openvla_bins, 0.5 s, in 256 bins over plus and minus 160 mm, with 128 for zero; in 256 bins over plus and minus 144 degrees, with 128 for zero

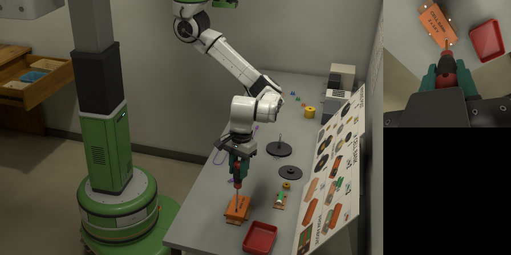R 150 142 1371, -1 88 48, 74 33 -59, 31. Base. Camera 1008, -1 -87 -50

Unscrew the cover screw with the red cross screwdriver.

128 127 128 128 126 127 59 128 128 128
